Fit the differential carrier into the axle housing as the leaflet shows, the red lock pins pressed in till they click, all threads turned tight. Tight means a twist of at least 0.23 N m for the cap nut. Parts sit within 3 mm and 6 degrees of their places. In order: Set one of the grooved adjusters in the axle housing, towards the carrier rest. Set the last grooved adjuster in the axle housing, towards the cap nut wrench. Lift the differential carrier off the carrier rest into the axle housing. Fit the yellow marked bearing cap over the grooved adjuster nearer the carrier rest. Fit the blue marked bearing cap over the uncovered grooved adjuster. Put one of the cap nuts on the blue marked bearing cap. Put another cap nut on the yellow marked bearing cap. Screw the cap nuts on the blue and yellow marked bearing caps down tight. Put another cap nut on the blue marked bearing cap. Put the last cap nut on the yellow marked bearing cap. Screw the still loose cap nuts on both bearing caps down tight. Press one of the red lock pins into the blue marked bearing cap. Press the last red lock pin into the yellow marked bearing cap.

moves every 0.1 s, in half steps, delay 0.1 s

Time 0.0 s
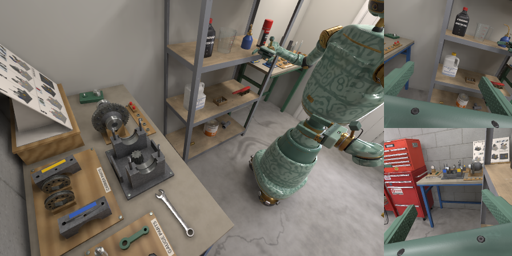C543 R627610549436507424423489563110e732620578 L626609386440507580580499560110e729620356

hold
B502504504
B507514516
B513528531
B518541545
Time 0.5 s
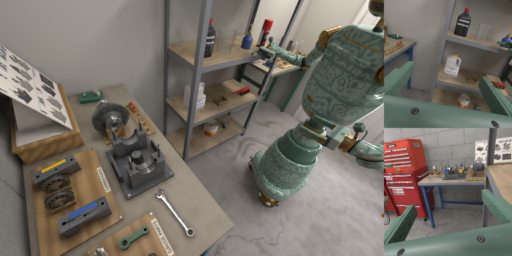C543 R621610540439506421421490560110e725620573 L628609377437507577577500564110e731620351

B521550554
B523555560
B523555559
B521551554
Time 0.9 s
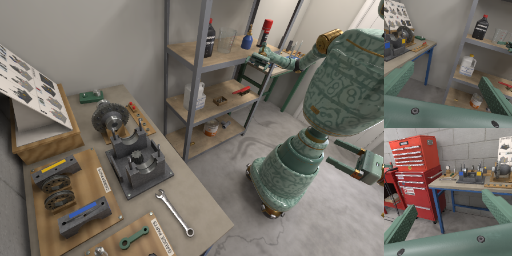C543 R602610498453507412412489546110e699620549 L636609338425507565566499575110e742620331

B518541545
B513529532
B507515517
L500496508
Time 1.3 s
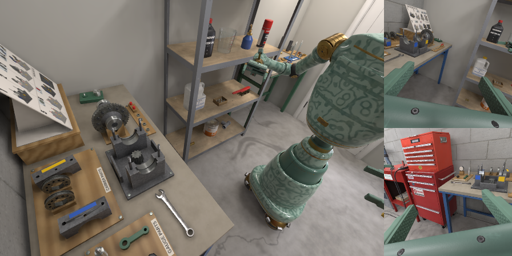C543 R595610472462507408408489537110e687620534 L643610317419507558558499581110e749620321

hold
R501500504
hold
hold
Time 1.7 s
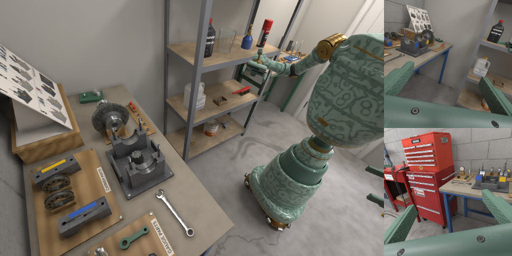C543 R595610472462507408408489537110e686620533 L644609317419507558558499582110e750620320

hold
hold
hold
R498496498498500500500
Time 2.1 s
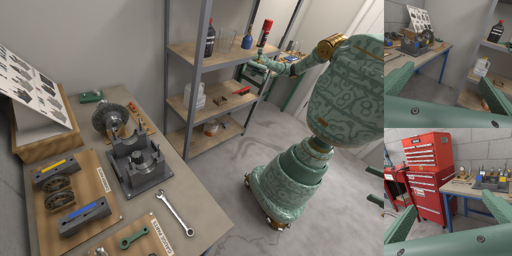C543 R595610472462507408408489537110e686620533 L644609317419507558558499582110e750620320

R493488493492500500500e495502497
R489478485485502501500e491504496
R484466480480504500500e487506495
R478456475472504498500e481508492
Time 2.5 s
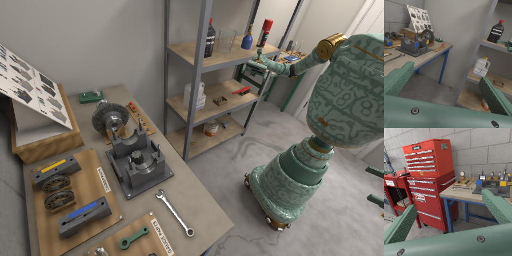C543 R592606470461498408408493539110e684621532 L644609317419507558558499582110e750620320

R473446472466504495500e476510489
R467442471459506492500e472510486
R463438472453506488500e468512485
R456436475450508484500e464512485
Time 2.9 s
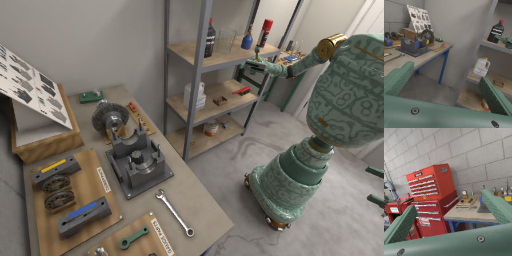C543 R586594464457475413410510542110e678623530 L644609317419507558558499582110e750620320

R450440476448508477500e459512481
R444448474445506468500e455510479
R438460473447504461500e454508476
R435476468449502451500e450504476
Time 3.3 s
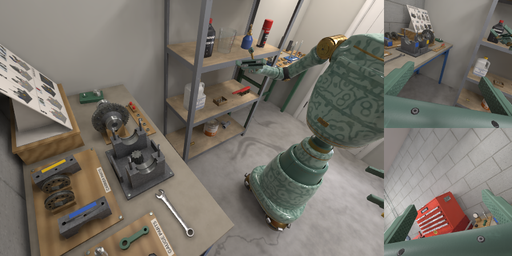C543 R576584459448456427416539537110e671624527 L644609317419507558558499582110e750620320

R433496458452500443500e448502475
R434518442458496434500e444500474
R439536418469494430500e435498466
R447548391485492434500e425496456
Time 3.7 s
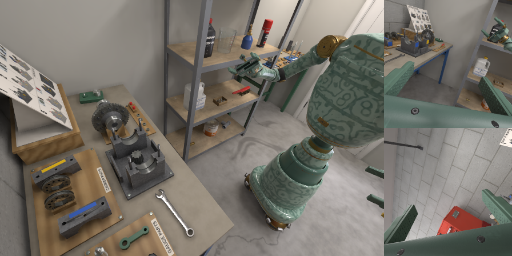C543 R562584448430461440442580516110e659625522 L644609317419507558558499582110e750620320

R462550368504492442500e415488446
R479548353520488451500e408480441
R500544349535486460500e405468436
R520542353546482466500e407456436
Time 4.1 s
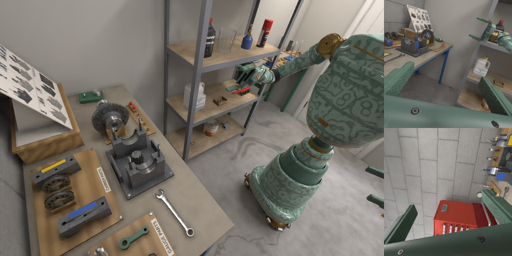C543 R555596416426498433478595522110e638622507 L643609317419507558558499582110e750620320

R535540368554480474500
R545540389561480482500
R548538414566480489500e424432444
R545534438568482495500e431424449
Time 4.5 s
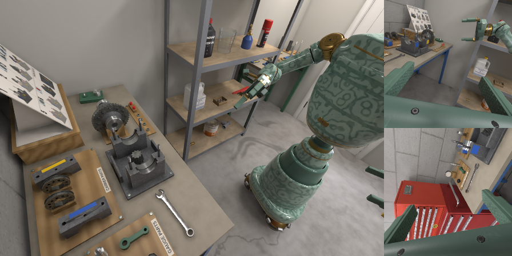C543 R562603394436532430486584552110e625614497 L643609317419507558558499582110e750620320

R538528463569484504500e442424456
R530522484566486507500e451426458
R522514500562490508500e460430463
R512506513557492512500e468432467
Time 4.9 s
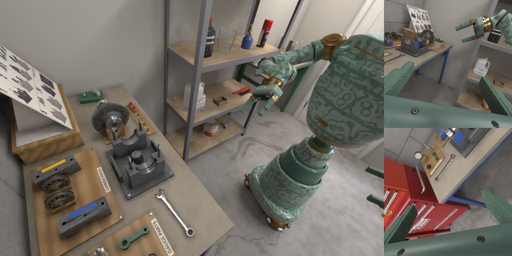C543 R570609388440563450476545586110e611595485 L644609317419507558558499582110e750620320

R504500519553494513500e475438472
R500496522546496513500e480446476
R498492522538496512500e486456481
R496490520529498508500e491466486
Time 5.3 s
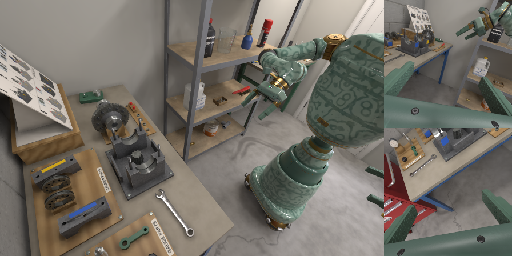C543 R570609392436570469470515594110e607586481 L644609317419507558558499582110e750620320

R497490516521500506500e494474489
R498494510513500505500
hold
hold
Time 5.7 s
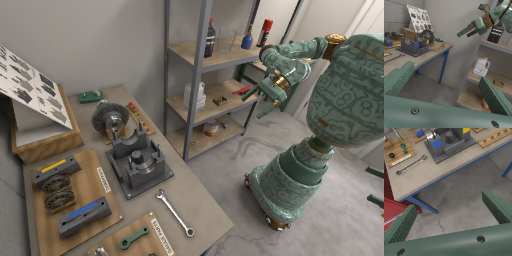C543 R569608395433571478469500595110e606580478 L644609317419507558558499582110e750620320

hold
hold
B502499501
B504498501
B506497501
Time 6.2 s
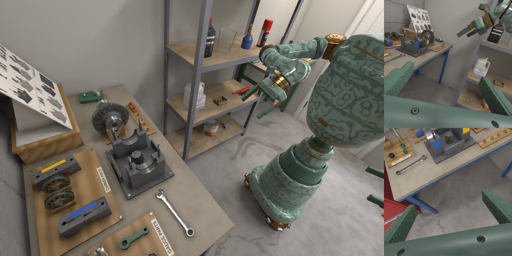C543 R569608394433571478469500595110e605580478 L643609317419507558558499582110e750620320

B507496502
B508495503
B510494503
B512494503
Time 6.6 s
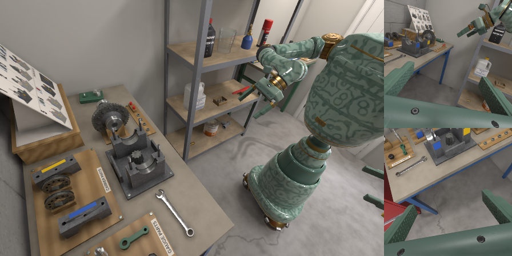C543 R565608394433571477468500595110e600580478 L640609317418507557557499582110e746620321

B514493504
B515492504
B516491505
B518490505
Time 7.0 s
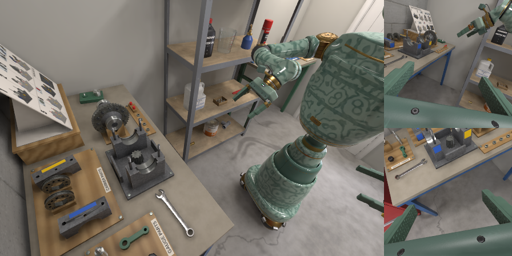C543 R558608394433571477467500594110e593580478 L634609318417507556556499583110e741620323

B520490506
B521489506
B522488506
B523487506
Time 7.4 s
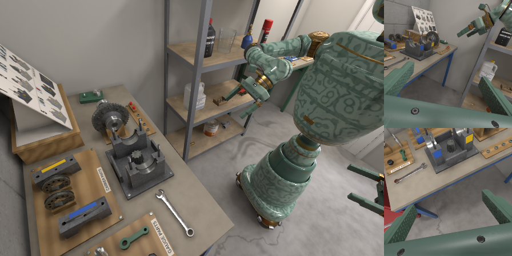C543 R549608392434571475465500594110e582580478 L626609318417507555555499584110e733620325

B525487507
B526486508
B527486508
B528485508
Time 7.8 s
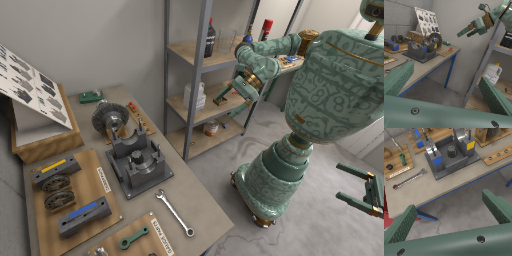C543 R538608391434571474463500593110e569580477 L617609318415507553553499585110e723620328

B529485508
B530484508
B531484508
B531483509
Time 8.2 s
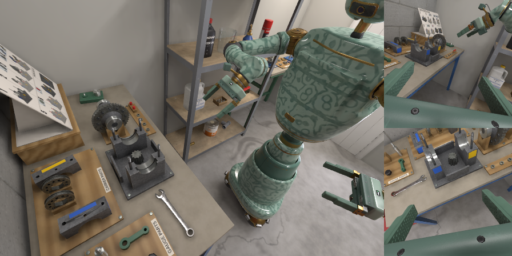C543 R525608389435571472461500592110e554580476 L605609318414507551551499586110e711620330

B532483509
B533482510
B533482510
B533482510
